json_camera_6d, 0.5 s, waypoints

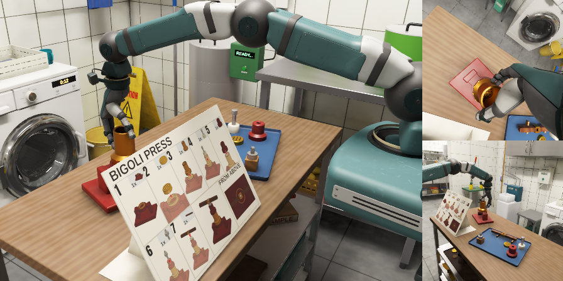R -230 -3 1044, 39 92 -2, -59 27 76, 79, tips 15 -1 124, 21 93 125, 4 94 125. Base. Camera 617, 3 -90 -44
{"arm": {"position": [-0.230, -0.003, 1.044], "rotation": [-0.703, 0.290, -0.650, -0.593, 0.267, 0.760], "gripper": 0.079, "thumb": [0.015, -0.001, 0.124], "index": [0.021, 0.093, 0.125], "middle": [0.004, 0.094, 0.125]}, "base": [0.000, 0.000, 0.000]}

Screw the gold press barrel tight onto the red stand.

{"arm": {"position": [-0.229, -0.002, 1.042], "rotation": [0.366, 0.432, -0.824, -0.770, 0.638, -0.008], "gripper": 0.079, "thumb": [0.015, -0.001, 0.124], "index": [0.021, 0.093, 0.125], "middle": [0.004, 0.094, 0.125]}, "base": [0.000, 0.000, 0.000]}
